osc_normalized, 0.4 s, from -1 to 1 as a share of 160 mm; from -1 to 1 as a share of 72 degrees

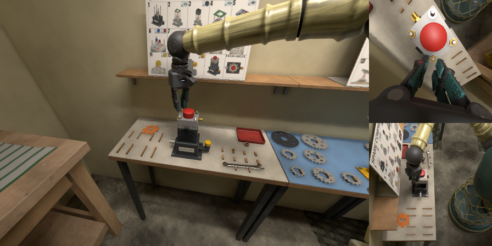R 687 32 223, 0 1 -100, -40 92 1, 19. Camera 138 2 509, 82 2 -57, 2 -100 0

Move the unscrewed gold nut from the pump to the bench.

[0.005, -0.074, -0.003, 0.001, 0.002, -0.459, 0.65]
